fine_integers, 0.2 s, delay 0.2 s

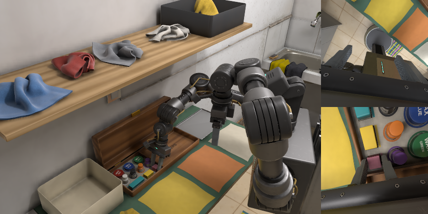R 577 -39 41, 10 24 -97, 93 -38 0, 33. L 277 158 449, 0 0 -100, 3 -100 0, 100. Base. Camera 188 1019 1060, 28 -81 -52, -94 -33 0
57671,-3890,4065,-24719,-16625,-3266,3309,27746,15805,44950,31390,396,-7,10042,0,0,0

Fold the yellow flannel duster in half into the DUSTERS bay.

57621,-3852,7010,-24721,-16624,-3248,3311,30935,17371,40229,31229,3259,-21,4982,0,4,-1
